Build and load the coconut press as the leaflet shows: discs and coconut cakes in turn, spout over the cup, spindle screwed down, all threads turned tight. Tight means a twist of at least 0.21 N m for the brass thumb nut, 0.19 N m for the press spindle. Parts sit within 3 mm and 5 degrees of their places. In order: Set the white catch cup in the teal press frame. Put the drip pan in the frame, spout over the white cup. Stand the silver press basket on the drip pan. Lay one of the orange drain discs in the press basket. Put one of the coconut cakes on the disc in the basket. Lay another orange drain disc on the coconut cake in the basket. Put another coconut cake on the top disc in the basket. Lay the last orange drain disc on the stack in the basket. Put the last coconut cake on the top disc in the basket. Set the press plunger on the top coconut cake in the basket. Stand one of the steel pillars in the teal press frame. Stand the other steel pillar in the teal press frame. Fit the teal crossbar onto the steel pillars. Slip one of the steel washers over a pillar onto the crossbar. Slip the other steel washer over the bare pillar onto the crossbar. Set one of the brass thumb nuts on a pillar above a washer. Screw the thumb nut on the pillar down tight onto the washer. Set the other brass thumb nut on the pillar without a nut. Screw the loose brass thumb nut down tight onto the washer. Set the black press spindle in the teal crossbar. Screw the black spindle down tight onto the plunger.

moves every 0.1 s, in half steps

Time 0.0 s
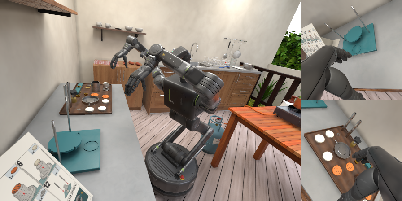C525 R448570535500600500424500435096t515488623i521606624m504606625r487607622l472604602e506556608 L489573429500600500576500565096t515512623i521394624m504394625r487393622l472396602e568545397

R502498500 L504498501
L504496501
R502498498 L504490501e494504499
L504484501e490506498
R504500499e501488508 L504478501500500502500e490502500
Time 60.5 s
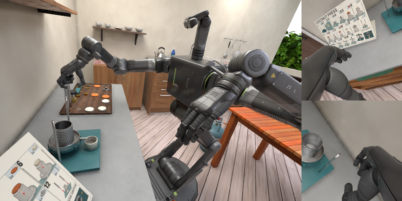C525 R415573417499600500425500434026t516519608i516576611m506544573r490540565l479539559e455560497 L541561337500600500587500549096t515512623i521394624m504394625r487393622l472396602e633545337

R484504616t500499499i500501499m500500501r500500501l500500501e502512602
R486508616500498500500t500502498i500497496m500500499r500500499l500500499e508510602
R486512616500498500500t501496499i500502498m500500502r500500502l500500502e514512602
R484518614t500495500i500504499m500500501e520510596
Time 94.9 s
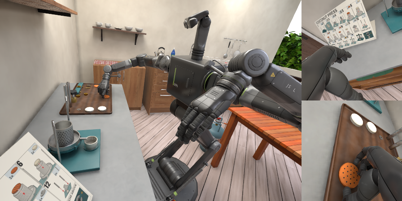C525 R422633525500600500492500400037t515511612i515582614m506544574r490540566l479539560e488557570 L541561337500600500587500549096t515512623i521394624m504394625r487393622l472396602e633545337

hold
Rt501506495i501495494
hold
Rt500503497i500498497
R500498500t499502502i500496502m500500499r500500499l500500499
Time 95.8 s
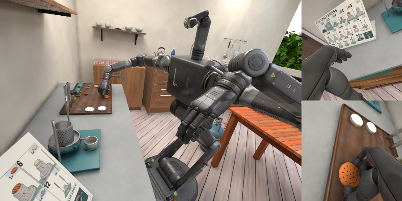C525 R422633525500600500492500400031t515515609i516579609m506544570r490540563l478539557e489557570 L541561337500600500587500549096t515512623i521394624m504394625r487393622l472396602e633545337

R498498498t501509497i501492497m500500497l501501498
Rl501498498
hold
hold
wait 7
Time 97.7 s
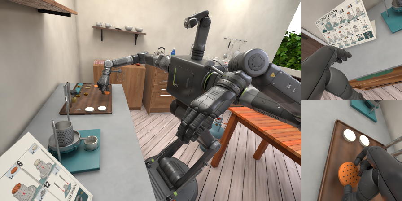C525 R425618513500600500492500400031t516515608i515579609m506544568r490540561l479538555e490552572 L541561337500600500587500549096t515512623i521394624m504394625r487393622l472396602e633545337

R518438414
R518440410
R516442406498500498500e476522480
R514442406
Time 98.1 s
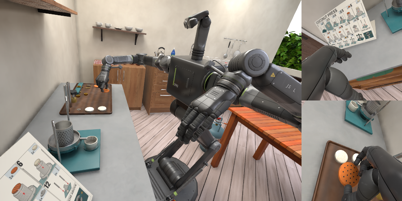C525 R429606494500600499492500400031t516515608i515579609m506544568r490540561l479538555e487555569 L541561337500600500587500549096t515512623i521394624m504394625r487393622l472396602e633545337

R512444404
R512446400
R508448402
R508450398500502500500
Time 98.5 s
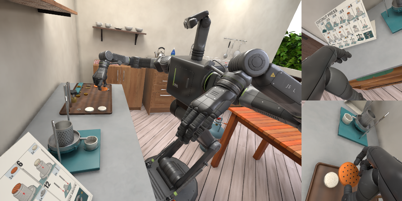C525 R432595473501600499492499400031t516515608i515579609m506544568r490540561l479538555e477562560 L541561337500600500587500549096t515512623i521394624m504394625r487393622l472396602e633545337

R504454398500506500500
R504456398500510500500
R502456396500512502500
R500460396500514502500
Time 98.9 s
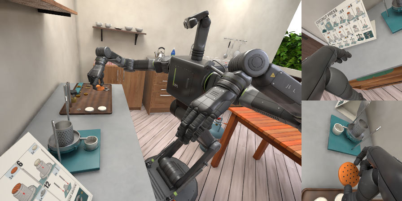C525 R432585451500600500485500401031t516515608i515579609m506544568r490540561l479538555e466566542 L541561337500600500587500549096t515512623i521394624m504394625r487393622l472396602e633545337

R498462396498516500500
R496466396498516500500e464486409
R494470394500518500500
R490472392500518502500
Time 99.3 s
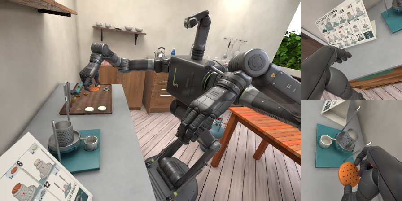C525 R431579429501600500472500404031t516515608i515579609m506544568r490540561l479538555e458564522 L541561337500600500587500549096t515512623i521394624m504394625r487393622l472396602e633545337

R488480394498518502500
R486482392498518502500
R484490392500518500500
R482494394500518500500
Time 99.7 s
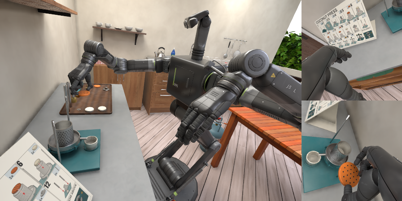C525 R428576406501600500460501408031t516515608i515579609m506544568r490540561l479538555e455560500 L541561337500600500587500549096t515512623i521394624m504394625r487393622l472396602e633545337

R478504396498518502500
R476514398498516502500
R474530404498516502500
R475542414498514502500
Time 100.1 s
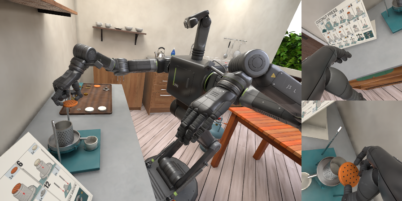C525 R423580384501600500450500414031t516515608i515579609m506544568r490540561l479538555e459556478 L541561337500600500587500549096t515512623i521394624m504394625r487393622l472396602e633545337

R479554436498512502500
R483558456498510502500
R488556480498508502500
R494548494498506500500
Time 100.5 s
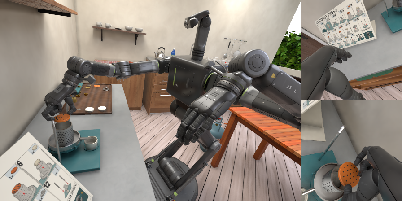C525 R420592375500600500444500417031t516515608i515579609m506544568r490540561l479538555e464558467 L541561337500600500587500549096t515512623i521394624m504394625r487393622l472396602e633545337

R498534502
R500520502
R500508504500500502500
hold
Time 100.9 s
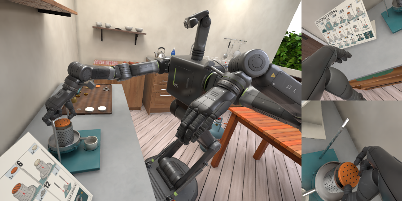C525 R420596375500600499443499418031t516515608i515579609m506544568r490540561l479538555e465561467 L541561337500600500587500549096t515512623i521394624m504394625r487393622l472396602e633545337

hold
hold
R500498502
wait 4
R502498504
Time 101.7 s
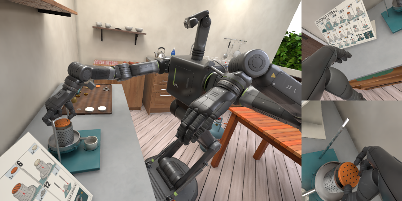C525 R420596375500600499443499418031t516515608i515579609m506544568r490540561l479538555e465561467 L541561337500600500587500549096t515512623i521394624m504394625r487393622l472396602e633545337

hold
R500498504
hold
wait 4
R502496506
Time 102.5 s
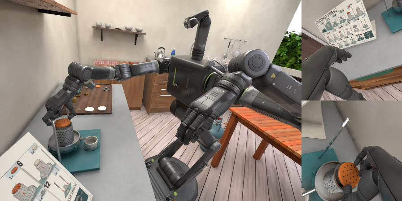C525 R420596375500600499443499418031t516515608i515579609m506544568r490540561l479538555e465561467 L541561337500600500587500549096t515512623i521394624m504394625r487393622l472396602e633545337

R502496508e494494506
hold
hold
hold
R502498502i501492499
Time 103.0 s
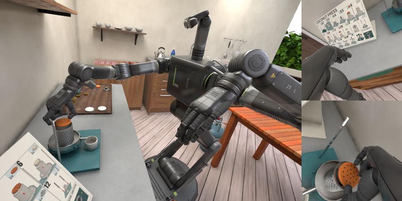C525 R420596376500600499443499418031t516515608i515579609m506544568r490540561l479538555e464560468 L541561337500600500587500549096t515512623i521394624m504394625r487393622l472396602e633545337

Rt502505504i500497506m500500501
Rt500496512i498515513m500500503r500500501
Rt500482516i498526512m500500505r500500502l500500501
Rt498472510i501521508m500500505r500499503l500501503
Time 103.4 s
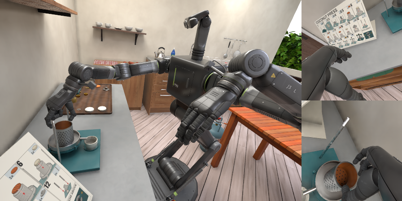C525 R421596376500600499443499418044t517510621i513595623m506543571r490540562l479538555e464560468 L541561337500600500587500549096t515512623i521394624m504394625r487393622l472396602e633545337

Ri502507502r500500502l500500503
Ri502502500r500500502
Rt499496499r500500502l500500501
Rt500498499i500503499l500501501
hold
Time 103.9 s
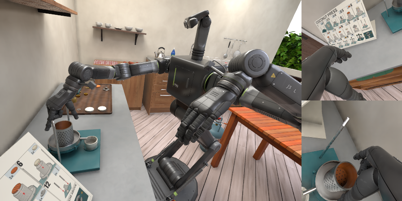C525 R421596376500600499443499418071t515488623i515605624m506544574r490540565l479538558e464560468 L541561337500600500587500549096t515512623i521394624m504394625r487393622l472396602e633545337

R500494504t500506501i499497501l500501501
R500480504t500512502i500491502
R502462504t500516501i500488501
R508440510t500508500i500488500
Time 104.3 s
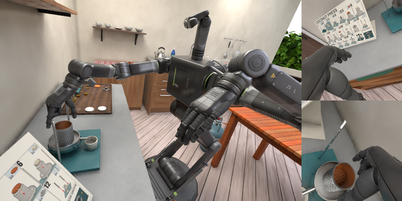C525 R421592376500600499443499418056t515499625i515596626m506544574r490540566l478539559e464559468 L540561337500600500587500549096t515512623i521394624m504394625r487393622l472396602e633545337

R514428524t500504500i500497500
R527432552t500502500i500499500
R539452575i500497500
R544476595
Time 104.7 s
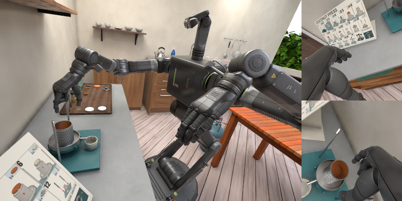C525 R426579385499600499443499418048t515504624i515591625m506544574r490540566l479539559e459557478 L541561337500600500587500549096t515512623i521394624m504394625r487393622l472396602e633545337

R544498601502500498500i500498500e478520600
R538512603
R534520605
R528528608
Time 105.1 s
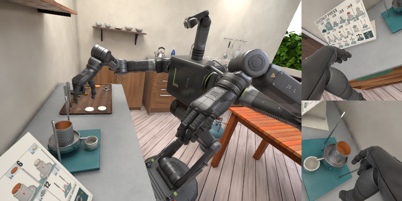C525 R434581406499600499443499418046t515505624i515589625m506544574r490540566l479539559e456562500 L541561337500600500587500549096t515512623i521394624m504394625r487393622l472396602e633545337

R522534608
R516538608
R512542608
R506544606
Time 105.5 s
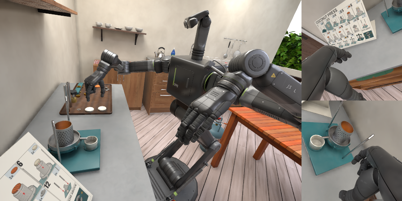C525 R437588429499600499443499418046t515505624i515589625m506544574r490540566l479539559e459567523 L541561337500600500587500549096t515512623i521394624m504394625r487393622l472396602e633545337

R502546604
R496548602
R492550600
R486554598
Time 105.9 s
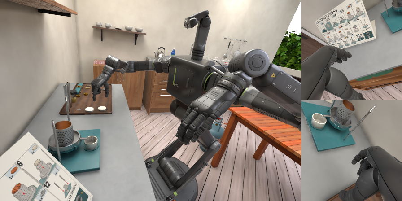C525 R437599450500600500443500418046t515505624i515589625m506544574r490540566l479539559e468568545 L541561337500600500587500549096t515512623i521394624m504394625r487393622l472396602e633545337

R484558594
R480564588
R477568580
R481566556
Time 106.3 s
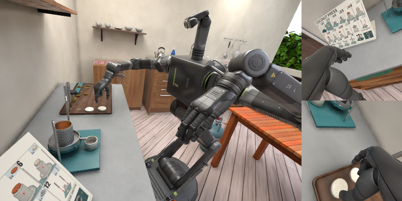C525 R433612469500600500443500418046t515505624i515589625m506544574r490540566l479539559e479564560 L541561337500600500587500549096t515512623i521394624m504394625r487393622l472396602e633545337

R487558532
R494542512
R498524502502500500500
R500510498
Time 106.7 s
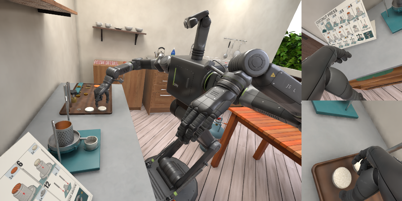C525 R431621473500600500443500418046t515505624i515589625m506544574r490540566l479539559e481565562 L541561337500600500587500549096t515512623i521394624m504394625r487393622l472396602e633545337

Re496494498
hold
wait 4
R498500500
R498500498
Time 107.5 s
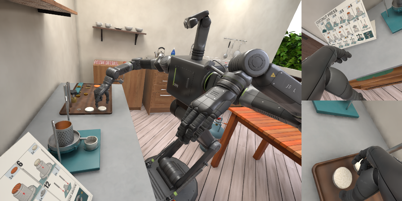C525 R431622473500600500443500418046t515505624i515589625m506544574r490540566l479539559e480564562 L541561337500600500587500549096t515512623i521394624m504394625r487393622l472396602e633545337

hold
hold
hold
R500512500
R500524498
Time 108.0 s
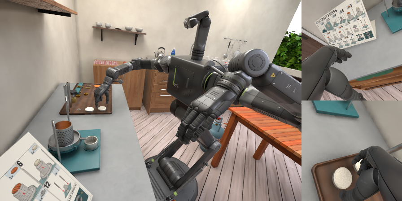C525 R431623473500600500443500418046t515505624i515589625m506544574r490540566l479539559e480564562 L541561337500600500587500549096t515512623i521394624m504394625r487393622l472396602e633545337

R500530498
R498528500
R498522500
R500514500
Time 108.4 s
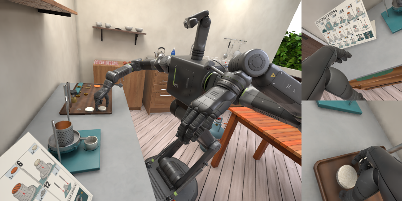C525 R431629473500600500443501418046t515505624i515589625m506544574r490540566l479539559e480567561 L541561337500600500587500549096t515512623i521394624m504394625r487393622l472396602e633545337

hold
hold
hold
Rt500505500i500495500
hold
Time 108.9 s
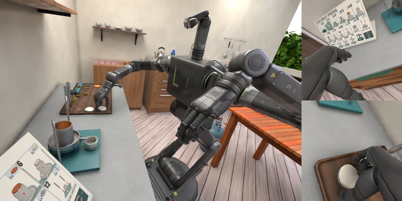C525 R431629473500600500443500418043t515507624i515586625m506544574r490540566l479539559e480567561 L541561337500600500587500549096t515512623i521394624m504394625r487393622l472396602e633545337

Ri500495500
Rt500504500i500495500
Rt500504500i500495500
Rt500504500i500495500
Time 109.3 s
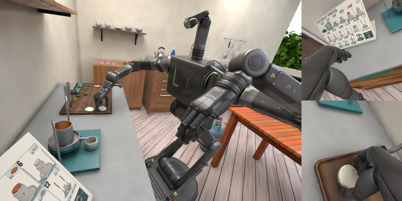C525 R431629473500600500443500418035t515512624i515580626m506544574r490540566l479539559e480567561 L541561337500600500587500549096t515512623i521394624m504394625r487393622l472396602e633545337

Rt500503500i500495500
Rt500501500i500498500
Rm500500499r500501499l500500499
Rm500500498
Rt500503500i500498500r500501498l501501498
hold
Rm500500499
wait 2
R500488500
R500476500
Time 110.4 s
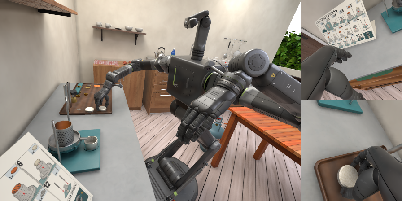C525 R431629473500600500443501418034t515512625i515579626m506544571r491541564l479540557e480567561 L541561337500600500587500549096t515512623i521394624m504394625r487393622l472396602e633545337

R500462494
R504454488
R510442472i501497500
R515434458
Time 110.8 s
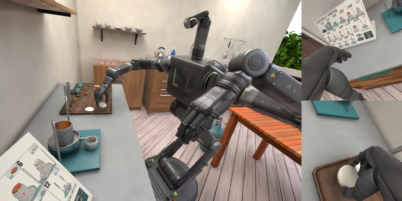C525 R432619470500600500443500418034t515513625i515579626m506544571r491541564l479540557e479565560 L541561337500600500587500549096t515512623i521394624m504394625r487393622l472396602e633545337

R517426438498502500500i500497500
R519424426
R517424416500502500500
R514426412502502500500
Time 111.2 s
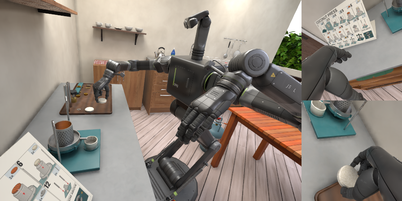C525 R436606458500600499442500418033t515512625i515578626m506544571r491541564l479540557e471568550 L541561337500600500587500549096t515512623i521394624m504394625r487393622l472396602e633545337

R510430406
R506436404500502500500e450496401
R504442400500504500500e454488395
R500444400
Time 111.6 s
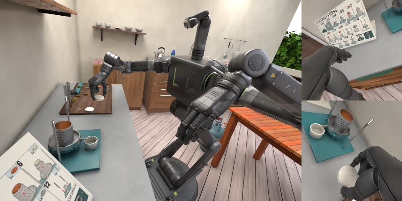C525 R438590435500600500440500420033t515512625i515578626m506544571r491541564l479540557e460568528 L541561337500600500587500549096t515512623i521394624m504394625r487393622l472396602e633545337

R494450396500502500500
R488456394498502500500
R484464392498504500500
R478470392
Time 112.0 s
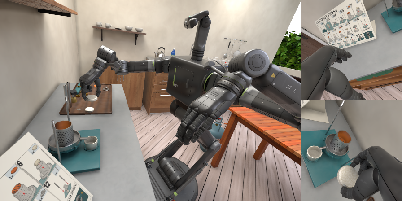C525 R436581412501600500439501421033t515513625i515578626m506544571r491541564l479540557e456563504 L541561337500600500587500549096t515512623i521394624m504394625r487393622l472396602e633545337

R472480392500502502500
R466492395500502502500
R460504399498502502500
R456516405498502502500
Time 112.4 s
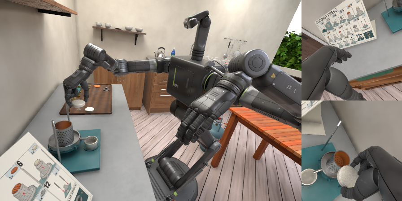C525 R429579389501600501438501422033t515513625i515578626m506544571r491541564l479540557e458558480 L541561337500600500587500549096t515512623i521394624m504394625r487393622l472396602e633545337

R459528423498502502500
R463538441
R473542464496502502500
R484542482
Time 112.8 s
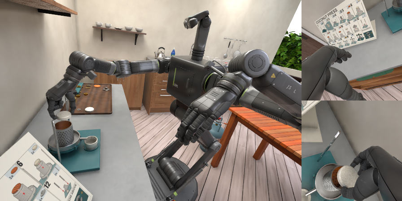C525 R422586375501600501437501422033t515513625i515578626m506544571r491541564l479540557e464556465 L541561337500600500587500549096t515512623i521394624m504394625r487393622l472396602e632545336

R490534496498502502500t499503500
R496522502
R500508504t500503500
hold
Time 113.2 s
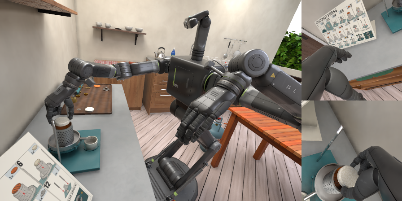C525 R421592374500600500436500423033t514513625i515578626m506544571r491541564l479540557e465558465 L540561337500600500587500549096t515512623i521394624m504394625r487393622l472396602e632545337

R500498502
hold
hold
R502500504
R502504504
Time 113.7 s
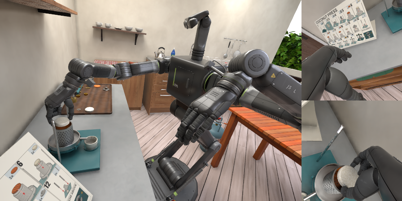C525 R421592374500600500436500423032t515513625i515578626m506544571r491541564l479540557e465559465 L541561337500600500587500549096t515512623i521394624m504394625r487393622l472396602e633545337

R500504504
R500504502
R500506502
R502508504
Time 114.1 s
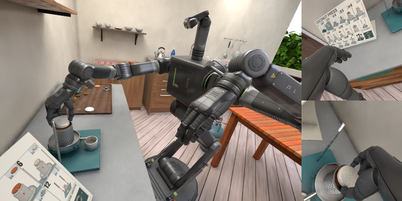C525 R421594374500600500436500423032t515513625i515578626m506544571r491541564l479540557e465560465 L541561337500600500587500549096t515512623i521394624m504394625r487393622l472396602e633545337

R500506504
R500502504e498494500
hold
hold
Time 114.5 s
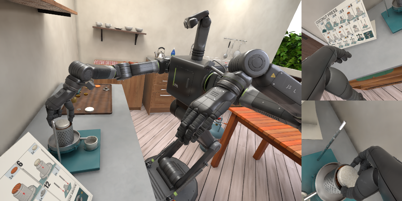C525 R421595374500600500436500423032t515513625i515578626m506544571r491541564l479540557e465559465 L541561337500600500587500549096t515512623i521394624m504394625r487393622l472396602e633545337

hold
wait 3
R502496506
hold
hold
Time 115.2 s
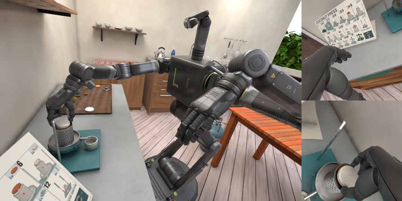C525 R421595375500600500436500423032t515513625i515578626m506544571r491541564l479540557e465559466 L541561337500600500587500549096t515512623i521394624m504394625r487393622l472396602e633545337

hold
Rt501502500
Rt501499500i500502500
Rt501492501i500511501m500500501
Rt500483501i500522500m500500502r499500501l500500501
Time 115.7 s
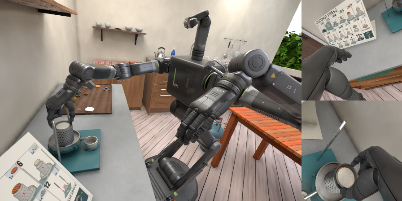C525 R421595375500600500436500423041t516509625i515585627m506544572r491541564l479540557e465559466 L541561337500600500587500549096t515512623i521394624m504394625r487393622l472396602e633545337

Rt500481499i500523498r499500502
Rt500485498m500500502l500500502
Rt500490497i501507498
Rr500499501l500499501
